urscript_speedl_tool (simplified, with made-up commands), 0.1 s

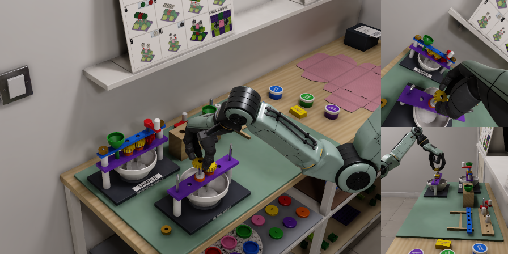R 47 825 1040, -2 100 1, -52 -1 85, 29, tips 19 30 149, 31 78 150, 8 78 149, -13 51 67. Base. Camera 1000, 1 57 82, 100 -3 0

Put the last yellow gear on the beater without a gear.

speedl(in_tool([-0.002, 0.002, 0.021, 0.06, 0.04, 0.18]), a=5)
rq_move(223)
set_thumb([0.000, 0.000, 0.000])
set_index([0.000, 0.000, 0.000])
set_middle([0.000, 0.000, 0.000])
set_ring([0.000, 0.000, 0.000])
set_base([0.000, 0.000, 0.00])
